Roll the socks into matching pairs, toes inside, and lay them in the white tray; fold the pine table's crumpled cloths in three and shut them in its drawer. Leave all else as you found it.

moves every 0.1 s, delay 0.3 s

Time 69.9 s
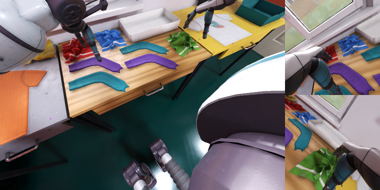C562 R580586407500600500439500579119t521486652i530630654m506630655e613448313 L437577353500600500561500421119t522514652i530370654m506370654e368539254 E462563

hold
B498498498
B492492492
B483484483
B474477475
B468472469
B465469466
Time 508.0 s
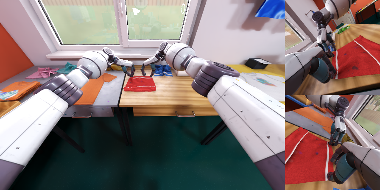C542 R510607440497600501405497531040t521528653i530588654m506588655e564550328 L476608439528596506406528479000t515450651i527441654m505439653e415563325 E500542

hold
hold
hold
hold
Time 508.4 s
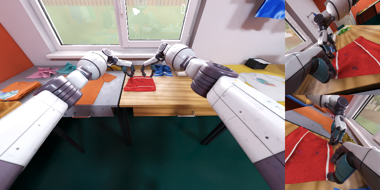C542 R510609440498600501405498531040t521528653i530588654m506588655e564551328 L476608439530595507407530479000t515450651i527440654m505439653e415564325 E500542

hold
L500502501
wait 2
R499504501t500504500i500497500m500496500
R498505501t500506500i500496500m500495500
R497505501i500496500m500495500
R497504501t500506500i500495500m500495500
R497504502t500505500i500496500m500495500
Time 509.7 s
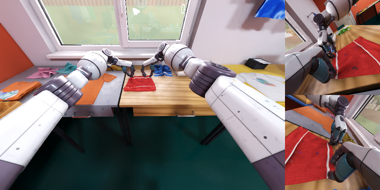C542 R509609441498600500405498531027t521533654i530581654m506580655e561550328 L476608439529595507407530479000t515450651i527440654m505439653e415564325 E500542

R496504502t501506500i500495500m500495500
R496504501t500506500i500495500m500495500
R497504501t500506500i500495500m500494500
R497504502t500507500i500495500m500494500
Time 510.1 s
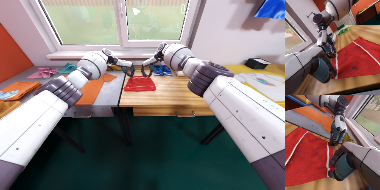C542 R507609441498600501405498531016t521538654i530575655m506574655e559550329 L476608439529595507407530479000t515450651i527440654m505439653e415564325 E500542

R497504502t500507499i500495500m500494500
R497504502t500508499i500494500m500494500
R497504501t500507500i500494500m500494500
R496504501t500504499i500494499
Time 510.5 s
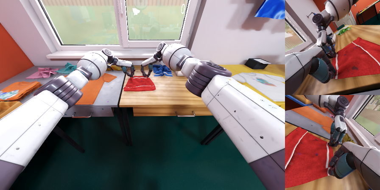C542 R506609442498600501405498531003t521544654i530569655m506567655e557550329 L476608439529595507407530479000t515450651i527440654m505439653e415564325 E500542

R497504502t501509497i500493498m500496498
R497504502t502519493i499487495m501493496
R498504501t503528490i499483493m501491495
Rt503530489i499482492
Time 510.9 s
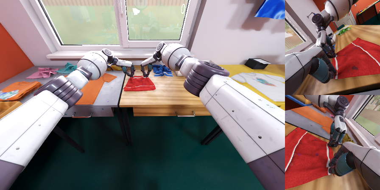C542 R505608442498600501405498531000t521546655i530565656m506562656e555550329 L476608439529595507407530479000t515450651i527440654m505439653e415564325 E500542

Rt503529489
hold
Ri496484493
hold
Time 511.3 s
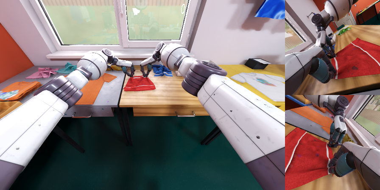C542 R504609442498600501405498531000t522548654i532563655m506561655e554550329 L476608439529595507407530479000t515450651i527440654m505439653e415564325 E500542

hold
Ri498483493
R501501501500500501500 L500500501
R501498500501500502500 L501497501499500501500
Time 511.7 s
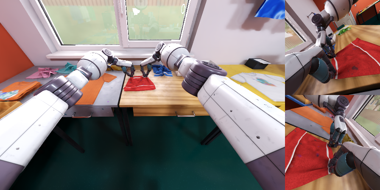C542 R504609442498600501405498531000t521549654i530563655m506561655e554550329 L476608439529595507407530479000t515450651i527440654m505439653e415564325 E500542

R501493499501500503500 L501492500499500503500
R502486498501500504500 L502487499499500504500
R502481496502500505500 L501483497499501504500
R501480494502500506500 L500482495499501503500
R502481492501500506500 L501481495500500503500
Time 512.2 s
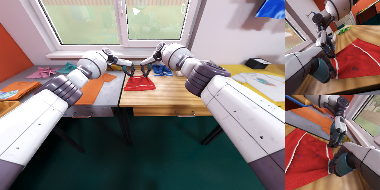C542 R505608442496600501405495531000t521548654i530563655m506561655e559550328 L476607439528596506406528479000t515450651i527440654m505439653e415562325 E500542

R501481490501500506500 L500481494499500503500e486490497
R501482489502500505500 L500481492499500502500e485490497
R501484489501500505500 L500483491
R501486490501500504500 L500486492500500501500
